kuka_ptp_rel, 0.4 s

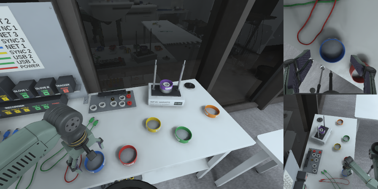R joints -103 98 82 143 79 89 101, 476 143 843, 0 0 -100, 61 -79 0, 96. Torso joints 618. Base. Head -12 42. Camera 238 -17 1355, 73 -15 -67, -21 -98 0

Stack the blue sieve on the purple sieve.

PTP_REL {A1 0.41, A2 -0.54, A3 1.92, A4 0.35, A5 1.85, A6 -0.74, A7 -0.56}
